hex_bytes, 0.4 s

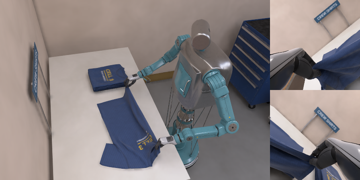R -16 1325 1402, -44 89 -13, -85 -46 -25, 0, tips 16 38 124, 22 53 126, 3 52 124. L 202 1325 818, -47 88 -3, 85 46 25, 0, tips 14 -34 125, 17 -49 125, 4 -49 126. Base. Camera 2258, 3 70 72, 100 -4 0

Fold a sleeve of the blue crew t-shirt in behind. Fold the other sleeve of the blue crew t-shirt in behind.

80863788F8367FF7FCFFF8008008008008008008008008007EE9C688D7D77F77DFFEF800800800800800800800800800800800800
